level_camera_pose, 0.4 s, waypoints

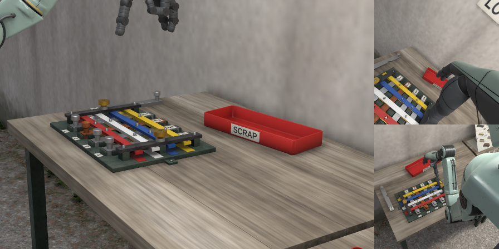R -99 214 1470, 0 100 0, 78 0 62, 115, tips 19 -13 147, 30 125 149, 8 126 150, -13 48 80. Base. Camera 501, 0 30 95, 100 -1 0
R475553617500600500578500562115t500500500i500500500m500500500r500500500 B500500500

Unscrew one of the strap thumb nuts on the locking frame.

R480557618500600500579500561098t500511501i500486501m500489500
